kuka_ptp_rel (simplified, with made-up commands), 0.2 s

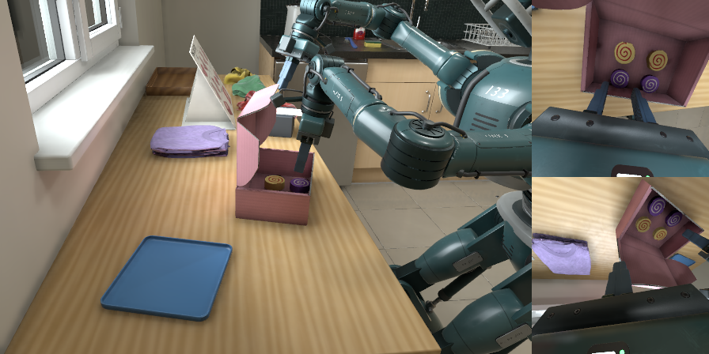R joints 123 40 -107 87 -69 72 9, 556 -161 239, 34 25 -91, -60 80 0, 0. L joints 92 24 -80 94 85 -94 63, 498 56 120, 17 -6 -98, -9 -99 5, 40. Torso joints 258. Base. Camera 521 907 488, 6 -90 -43, -100 -8 4

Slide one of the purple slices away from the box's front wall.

R: PTP_REL {A1 -0.03, A2 0.04, A3 0.00, A4 -0.02, A5 0.01, A6 -0.02, A7 -0.06}
R: GRIP(0.3)
L: PTP_REL {A1 -0.20, A2 -1.92, A3 -1.16, A4 -1.55, A5 -1.03, A6 -0.62, A7 1.77}
